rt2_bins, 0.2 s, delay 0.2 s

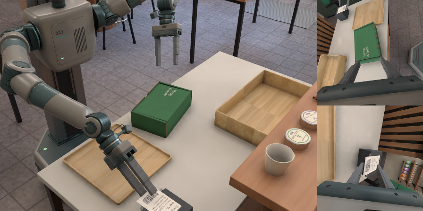R 998 -262 92, 80 11 -59, 59 8 81, 50. L 565 216 171, 43 -38 -82, -89 -34 -31, 77. Base. Camera 1516 -673 927, -60 53 -61, 66 75 -1

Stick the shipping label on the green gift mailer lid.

0 128 128 128 128 128 128 232 128 128 128 128 128 128 101 128 128 128
